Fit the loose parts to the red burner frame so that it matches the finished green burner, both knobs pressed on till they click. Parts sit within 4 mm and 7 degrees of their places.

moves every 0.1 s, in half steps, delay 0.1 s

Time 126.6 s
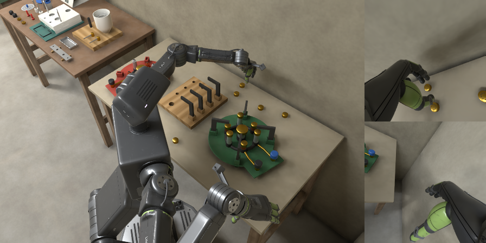C550 R540732354500600500597500523096t515488623i521606624m504606625r487607622l472604602e468712295 L573785565500600499452500412034t515478624i524429625m506428626r490460566l479461560e483730549

L489564567500448500500
L491556546503464500500
L496546525503480500500
L497528510500490500500
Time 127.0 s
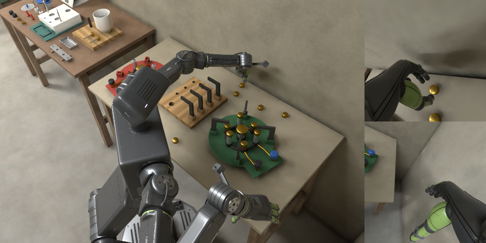C550 R540732354500600500597500523096t515488623i521606624m504606625r487607622l472604602e468712295 L570798579500600500488500401034t515478624i524429625m506428626r490460566l479461560e492737543

hold
hold
L500500500
hold
Re512518499 L500502500e497508502
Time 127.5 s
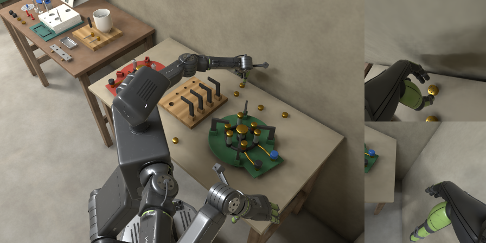C550 R540732354500600500597500523096t515488623i521606624m504606625r487607622l472604602e468712295 L570801580500600500493500400034t515478624i524429625m506428626r490460566l479461560e494738541

L495514503
L489528505
L492532506
L495538503t500495500i500505500m500506500
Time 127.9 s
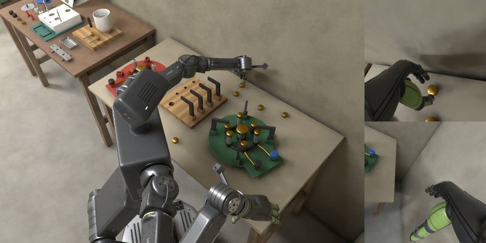C550 R540732354500600500597500523096t515488623i521606624m504606625r487607622l472604602e470714295 L569804581500600500493500400034t515478624i524429625m506428626r490460566l479461560e493741541

L497536500
L499530498t500495500i500505500m500506500
L500518500t500496500i500505500m500506500
Lt500501500i500503500m500501499
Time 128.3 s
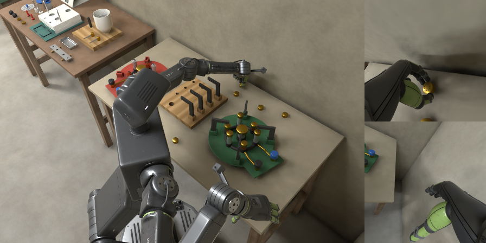C550 R540732354500600500597500523096t515488623i521606624m504606625r487607622l472604602e470714295 L569811581500600500493500400026t515474624i524433625m506433626r490460566l479461560e493744540

Lt501491498i499503499m500504498r500500499l500499499
Lt502482495i499506498m500507497r500500497l500500498
Lt503475492i499509497m500511496l501500497
Lt502478493i499510497r500500497l501499497
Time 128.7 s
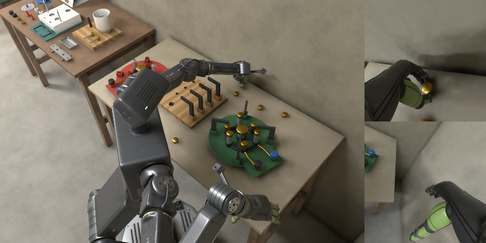C550 R540732354500600500597500523096t515488623i521606624m504606625r487607622l472604602e470714295 L569812581500600500493500400023t515473624i524435625m506435625r490460565l479461559e494745540

Lt502478493i498511497m500512496r500500497l501499497
L498494501r500500497
L498482501r500500497l500500498
L498460501
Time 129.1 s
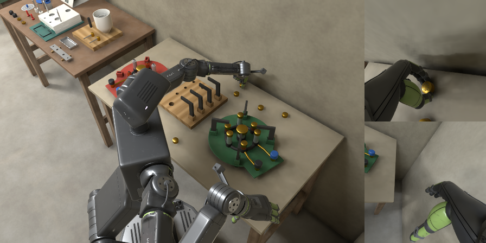C550 R540732354500600500597500523096t515488623i521606624m504606625r487607622l472604602e470714295 L569811581500600500493500400022t515472624i524435625m507435626r490460561l479460555e494744540

L497440500m499512495r500499497l500500498
L499420498
L499410498e490454514
L498406501r500499499l500499499e491450511
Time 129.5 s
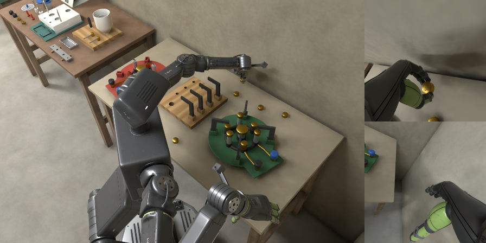C550 R540732354500600500597500523096t515488623i521606624m504606625r487607622l472604602e470714295 L569799581500600500493500400022t515472624i524435625m506435626r490459558l479460553e491739543

L497412500
L497426500
L500446500r499499499l500499499
L500472500
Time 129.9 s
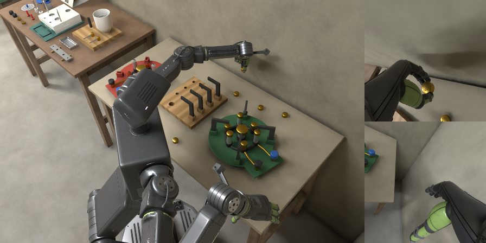C550 R540732354500600500597500523096t515488623i521606624m504606625r487607622l472604602e470715295 L569780581500600500493500400022t515472624i524435625m506435625r490459557l478459552e490730545

hold
hold
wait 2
B499500501
B495500508
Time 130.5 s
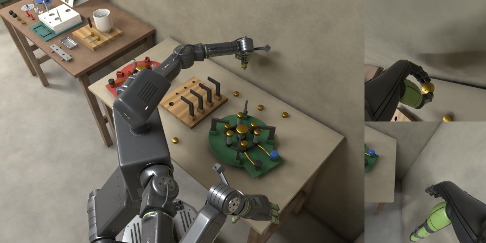C550 R540732354500600500597500523096t515488623i521606624m504606625r487607622l472604602e470715295 L569777581500600500493500400022t515472624i524435625m506435625r490458556l478458551e490729545

B488501520
B478501535
B470502548
B463501559
